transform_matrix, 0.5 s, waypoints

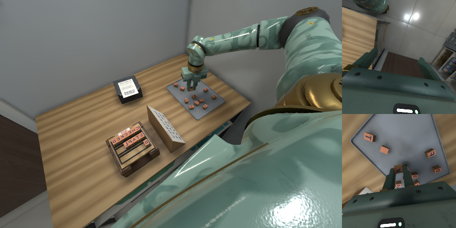R 439 -446 67, 0 0 -100, -45 -89 0, 21. L 334 461 348, 0 0 -100, 0 100 0, 110. Base. Head -40 56. Camera 129 -46 559, 43 -36 -83, -65 -76 0
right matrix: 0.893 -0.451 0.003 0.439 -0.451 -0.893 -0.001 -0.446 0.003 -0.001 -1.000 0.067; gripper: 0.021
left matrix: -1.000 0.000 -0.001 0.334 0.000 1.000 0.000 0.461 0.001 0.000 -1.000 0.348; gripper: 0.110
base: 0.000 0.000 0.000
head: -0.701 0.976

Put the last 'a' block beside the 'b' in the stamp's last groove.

right matrix: 0.524 -0.851 -0.003 0.391 -0.851 -0.524 0.004 -0.272 -0.005 0.001 -1.000 0.144; gripper: 0.000
left matrix: -1.000 0.000 0.000 0.334 0.000 1.000 0.000 0.462 0.000 0.000 -1.000 0.348
